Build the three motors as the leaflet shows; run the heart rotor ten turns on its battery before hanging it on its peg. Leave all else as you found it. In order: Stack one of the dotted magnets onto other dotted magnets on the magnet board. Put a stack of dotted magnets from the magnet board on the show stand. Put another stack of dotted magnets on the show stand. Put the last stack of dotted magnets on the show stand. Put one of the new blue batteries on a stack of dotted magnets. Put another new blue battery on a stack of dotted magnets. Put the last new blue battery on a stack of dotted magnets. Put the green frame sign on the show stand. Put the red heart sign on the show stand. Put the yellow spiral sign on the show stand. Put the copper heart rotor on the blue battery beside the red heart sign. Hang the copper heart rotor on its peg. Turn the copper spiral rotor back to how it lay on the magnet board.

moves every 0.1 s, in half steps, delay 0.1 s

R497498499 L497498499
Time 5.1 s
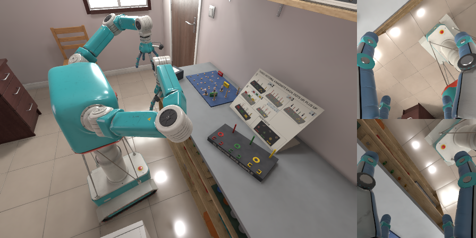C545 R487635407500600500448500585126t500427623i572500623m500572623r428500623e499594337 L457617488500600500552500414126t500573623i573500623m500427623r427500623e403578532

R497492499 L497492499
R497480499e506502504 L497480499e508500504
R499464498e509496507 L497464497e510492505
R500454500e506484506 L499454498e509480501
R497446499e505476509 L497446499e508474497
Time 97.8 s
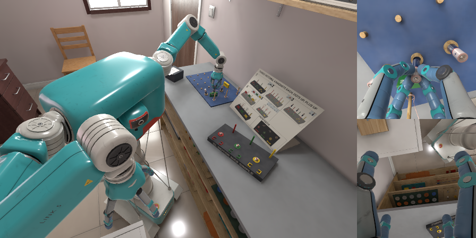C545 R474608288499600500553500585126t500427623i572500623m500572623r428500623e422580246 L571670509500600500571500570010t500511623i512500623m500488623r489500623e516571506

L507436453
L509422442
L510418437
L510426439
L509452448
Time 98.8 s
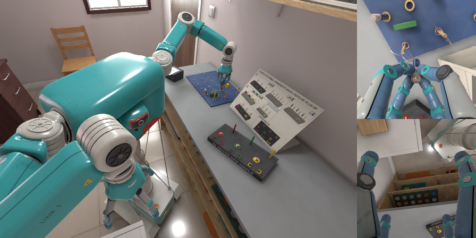C545 R474608288499600500553500585126t500427623i572500623m500572623r428500623e422580246 L575647484500600500572500570010t500511623i512500623m500488623r489500623e511569507

L513538421
L514542412
L512524415
L511500424
L509488448
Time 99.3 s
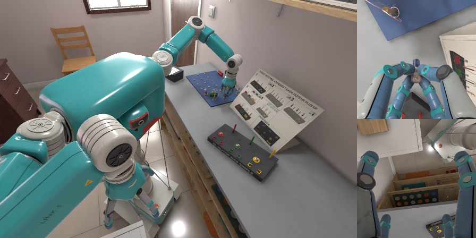C545 R474608288499600500553500585126t500427623i572500623m500572623r428500623e422580246 L579656463500600500572500570010t500511623i512500623m500488623r489500623e525572501

L504484469t500495497i494500497m500506497
L504482475
L506480468
L512474443
L514474421e544500461
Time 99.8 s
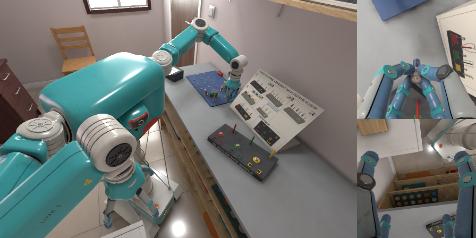C545 R474608288499600500553500585126t500427623i572500623m500572623r428500623e422580246 L581652452500600500572500570010t500511623i512500623m500488623r489500623e530574498

L517482405
L521490397
L520496393
L520498393
L520498393
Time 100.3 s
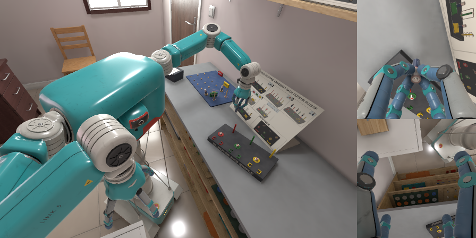C545 R474608288499600500553500585126t500427623i572500623m500572623r428500623e422580246 L587649425500600500572500570010t500511623i512500623m500488623r489500623e545575483

L520498393
L520498393
L520498393
L518498396e527510401
L518500394
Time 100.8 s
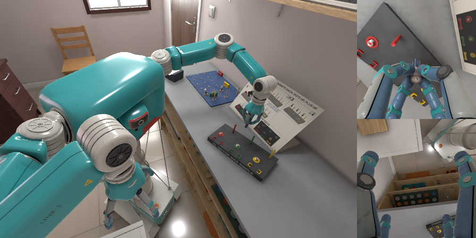C545 R474608288499600500553500585126t500427623i572500623m500572623r428500623e422580246 L594649392500600500572500570010t500511623i512500623m500488623r489500623e559580453

L518508394
L517520398
L517530409
L514534421
L509530442
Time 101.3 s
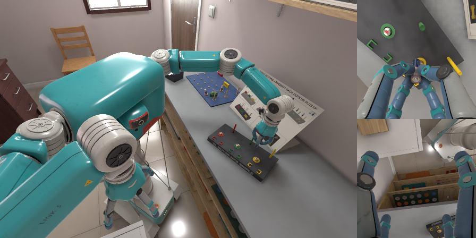C545 R474608288499600500553500585126t500427623i572500623m500572623r428500623e422580246 L599655368499600500572500570010t500511623i512500623m500488623r489500623e560586429

L507520466
L504508486
hold
hold
hold
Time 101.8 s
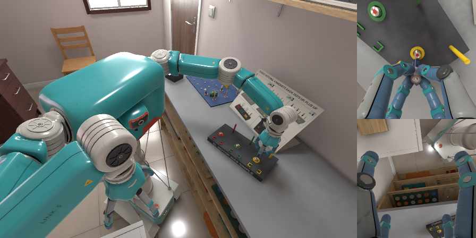C545 R474608288499600500553500585126t500427623i572500623m500572623r428500623e422580246 L600659361500600500572500570010t500511623i512500623m500488623r489500623e558592418

hold
hold
hold
hold
L500496500
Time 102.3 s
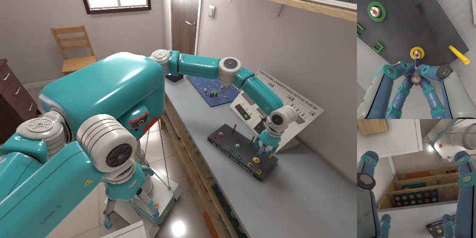C545 R474608288499600500553500585126t500427623i572500623m500572623r428500623e422580246 L600659361500600500572500570010t500511623i512500623m500488623r489500623e558592418

hold
L498496501
hold
L499500503501500502500
L501506502499500504500
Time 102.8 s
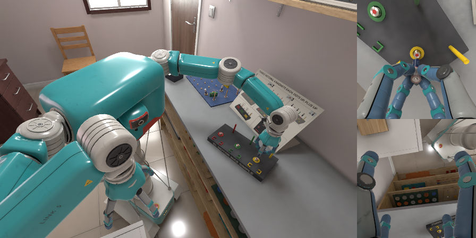C545 R474608288499600500553500585126t500427623i572500623m500572623r428500623e422580246 L600659361500600500572500570010t500511623i512500623m500488623r489500623e558592418

L501512502499500504500
L501516502
L500516500
L498514501
L498512501
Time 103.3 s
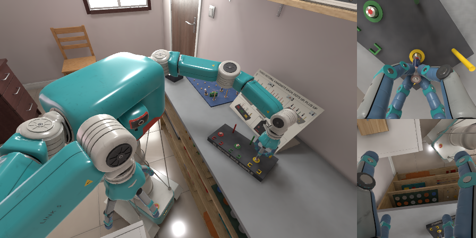C545 R474608288499600500553500585126t500427623i572500623m500572623r428500623e422580246 L601663361497600500572502570010t500511623i512500623m500488623r489500623e558595416

L499510503
L499508503
hold
hold
Lt500496498i496500498m500505498r506500497
Lt500499499i499500499m500502499r502500499
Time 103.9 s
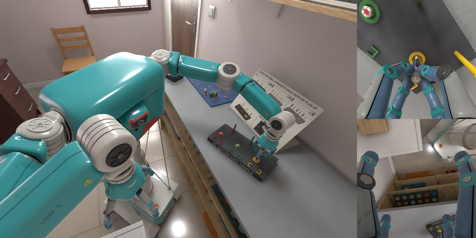C545 R474608288499600500553500585126t500427623i572500623m500572623r428500623e422580246 L601666361497600500572502570010t500511623i512500623m500488623r489500623e558597415

Lt500501500i501500500m500499500r499500500
Lt500502500i502500500m500498500r498500500
Lt500503500i503500500m500497500r497500500
Lt500504500i504500500m500496500r496500500
Lt500505500i504500500m500496500r494500500
hold
Li502500500m500498500r497500500
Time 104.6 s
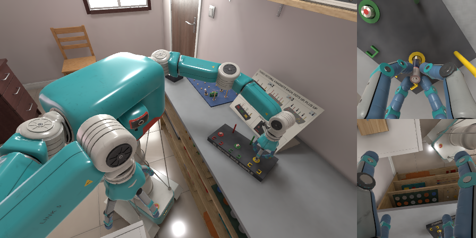C545 R474608288499600500553500585126t500427623i572500623m500572623r428500623e422580246 L601666361497600500572502570019t500516623i517500623m500483623r484500623e558597415

Lt500501500
L498494501
L498478501
L498460507t500501500i501500500m500499500r499500500
L491450529
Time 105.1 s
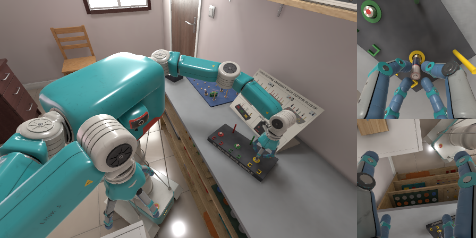C545 R474608288499600500553500585126t500427623i572500623m500572623r428500623e422580246 L601663361497600500572502570024t500518623i518500623m500482623r481500623e558596416

L481448553t500501500i501500500m500499500
L474450577
L469456592
L467470599
L466486603
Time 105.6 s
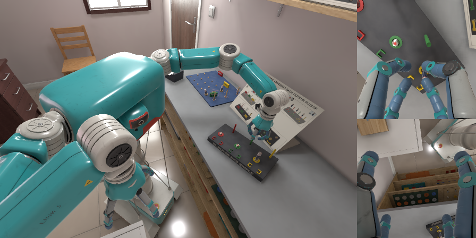C545 R474608288499600500553500585126t500427623i572500623m500572623r428500623e422580246 L594651380498600500572501570025t500519623i519500623m500481623r480500623e561584438

L465494606
L465496606
L465496604
L465498604
L465498606500500500500e451476589
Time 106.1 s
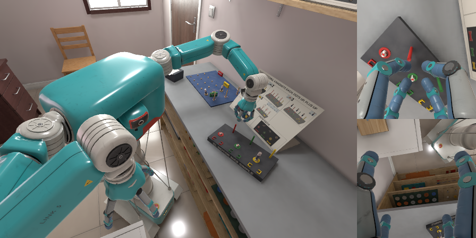C545 R474608288499600500553500585126t500427623i572500623m500572623r428500623e422580246 L585650408498600500572501570026t500519623i519500623m500481623r480500623e554579467

L465498606e445478585
L465496604
L465496606
L465498606
L465496606502500499500
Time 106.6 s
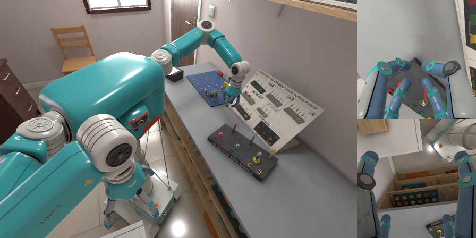C545 R474608288499600500553500585126t500427623i572500623m500572623r428500623e422580246 L575650437498600500572502570026t500519623i519500623m500481623r480500623e539574490

L465496604
L465498606
L465498606499500498500
L465500606
L465506604e421494530
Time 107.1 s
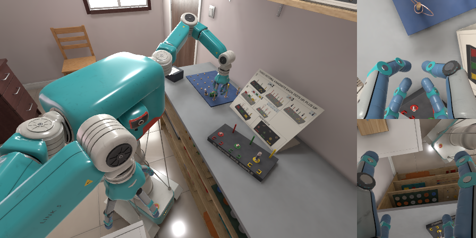C545 R474608288499600500553500585126t500427623i572500623m500572623r428500623e422580246 L565650466500600500572500570026t500519623i519500623m500481623r480500623e516569506

L466516603
L468528601
L466536597
L469542587
L473544575502500499500
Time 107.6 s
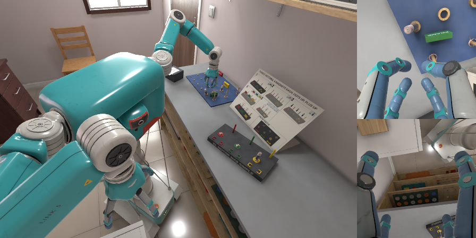C545 R474608288499600500553500585126t500427623i572500623m500572623r428500623e422580246 L556658493499600499572501570026t500519623i519500623m500481623r480500623e498567511

L482536557e491508505
L489522536e495508504
L493508517
hold
hold
